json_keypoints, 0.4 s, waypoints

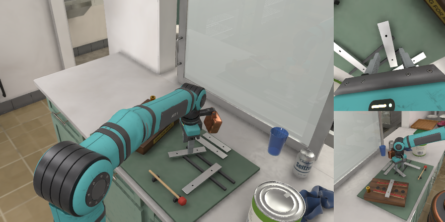R 604 149 69, 1 1 -100, 53 85 1, 53. Camera -77 -397 865, 58 56 -59, 70 -71 1
{"arm": {"points": [602.9, 147.7, 189.2, 584.4, 117.7, 68.9, 622.7, 179.6, 69.6]}}

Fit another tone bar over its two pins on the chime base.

{"arm": {"points": [604.0, 149.0, 157.8, 585.5, 118.9, 37.4, 623.8, 180.8, 38.1]}}
